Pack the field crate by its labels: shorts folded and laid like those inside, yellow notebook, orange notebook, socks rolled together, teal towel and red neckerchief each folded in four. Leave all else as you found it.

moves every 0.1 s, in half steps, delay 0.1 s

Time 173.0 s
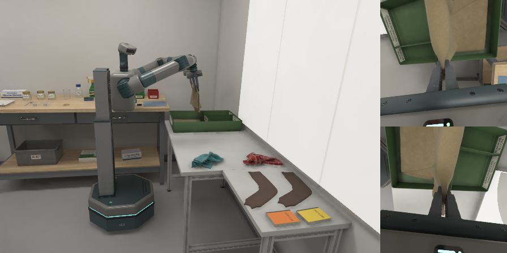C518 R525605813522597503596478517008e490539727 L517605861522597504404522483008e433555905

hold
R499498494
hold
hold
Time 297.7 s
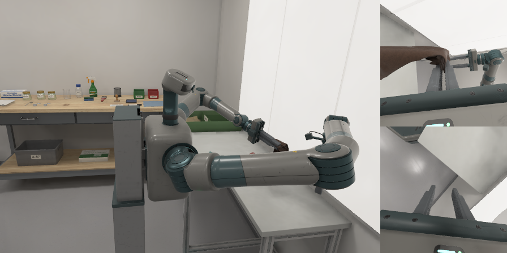C518 R639636475500600500576500565045e597573401 L619620548559524423508403476008e522584660

hold
hold
hold
hold
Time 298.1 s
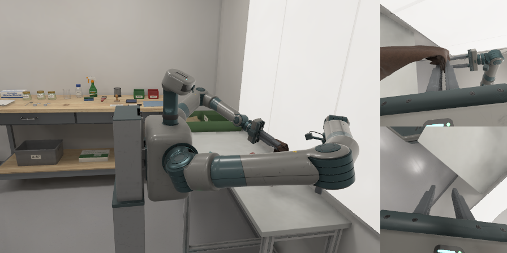C518 R639636475500600500576500565045e597573401 L619620548559524423508403476008e522584660

hold
hold
hold
hold
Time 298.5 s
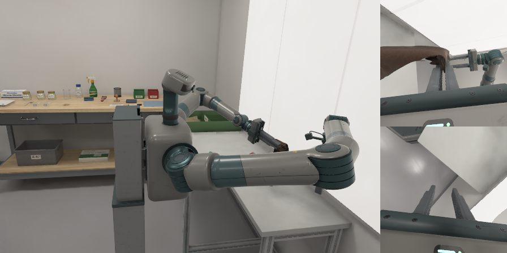C518 R639636475500600500576500565045e597573401 L619620548559524423508403476008e522584660

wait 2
L495498497519506475500
L495498497536514455500
L495498497550520436500
L497498496553522434500e503522504
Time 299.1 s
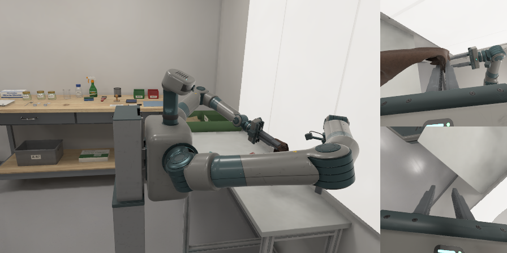C518 R639636475500600500576500565045e597573401 L619620548559524423492407465008e522582659

L498498498555522432500e503532506
L498498498555522432500
L498498498555522430500
L497498496553522430500
